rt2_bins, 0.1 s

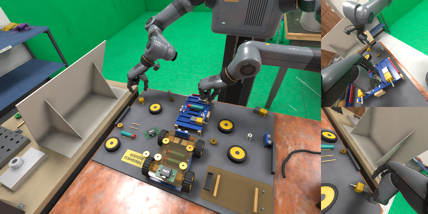R 508 -340 76, 3 -3 -100, 57 -82 4, 27, tips 17 16 124, 26 76 125, 6 44 75, -13 40 66. L 459 -14 95, -1 -5 -100, -20 98 -5, 0, tips 16 -36 123, 24 -58 125, 6 -45 63, -14 -43 57. Camera 992 161 595, -56 -45 -69, -53 84 -12

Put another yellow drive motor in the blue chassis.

0 130 129 123 128 128 128 194 128 130 128 128 126 128 128 128 128 128 128 128 128 128 122 128 128 128 255 128 128 128 128 128 128 128 128 128 128 128 128
